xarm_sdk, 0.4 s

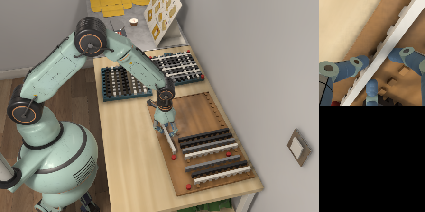R -420 -336 35, 0 0 -100, -63 -78 0, 37, tips 0 -13 147, 29 16 147, -29 17 147. Base. Camera -852 399 1073, 37 -59 -72, -85 -53 0
arm.set_servo_cartesian([-420.2, -336.4, 35.1, 179.9, 0.0, -38.9])
arm.set_gripper_position(224)
arm.move_thumb(0.0, -13.3, 146.9)
arm.move_index(29.0, 16.4, 147.1)
arm.move_middle(-28.8, 17.1, 146.8)
base.move(0.0, 0.0, 0.0)

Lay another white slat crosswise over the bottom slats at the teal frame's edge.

arm.set_servo_cartesian([-420.6, -336.6, 35.3, 179.8, 0.0, -38.9])
arm.set_gripper_position(169)
arm.move_thumb(0.0, -8.3, 146.9)
arm.move_index(24.1, 14.4, 147.1)
arm.move_middle(-24.8, 14.1, 146.8)
